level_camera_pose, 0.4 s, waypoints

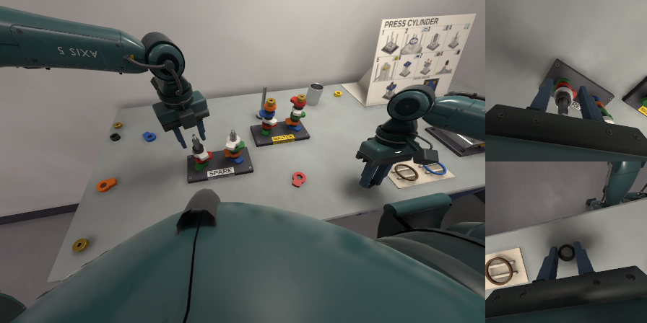R 351 387 221, 6 94 -33, -98 -1 -20, 29. L -140 328 322, 1 100 1, 85 -1 52, 46. Base. Head -11 53. Camera 428, 0 80 60, 100 0 0
R588597305506594467402499480029 L465582330501600501585499552046 B500500500 E500500

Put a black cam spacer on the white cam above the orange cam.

R556583313506594467402499480000 L441588356500600501583500555054 E500499
